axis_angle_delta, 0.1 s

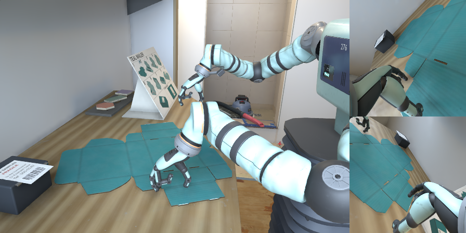R 495 -219 104, -5 -2 -100, 94 35 -5, 41, tips 13 2 101, 13 75 101, 5 37 62. L 518 206 16, -12 -2 -99, -97 -19 13, 42, tips 13 -2 101, 13 -75 101, 5 -37 62. Base. Camera 445 764 416, 11 -93 -35, -99 -12 0

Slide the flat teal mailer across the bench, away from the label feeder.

right position: 4.7 1.1 -1.9; rotation: -0.11 0.14 0.98 3.1; gripper: 2.8; thumb: 0.0 1.0 -1.1; index: 0.0 -0.9 -1.0; middle: 0.0 0.0 0.0
left position: -0.2 0.0 -0.5; rotation: -0.12 -0.99 0.10 0.2; gripper: 2.8; thumb: 0.0 -1.0 -1.1; index: 0.0 0.9 -1.0; middle: 0.0 0.0 0.0
base: 0.0 0.0 0.0
